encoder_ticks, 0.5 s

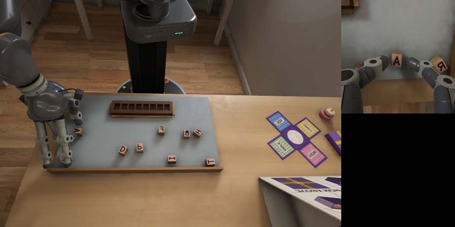R joints 94 57 68 105 -66 67 -11, 470 -339 855, 13 18 -97, 95 -29 8, 30, tips 0 -27 176, 30 125 157, 0 25 178, -30 125 157. Torso joints 697. Camera 824 -160 1406, -51 20 -84, 27 96 7
3117,2696,2821,3238,1301,2810,1918,30,0,-27,176,30,125,157,0,25,178,-30,125,157,697

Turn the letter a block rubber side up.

3112,2705,2807,3243,1295,2789,1929,15,0,-20,176,30,125,157,0,18,178,-30,125,157,697
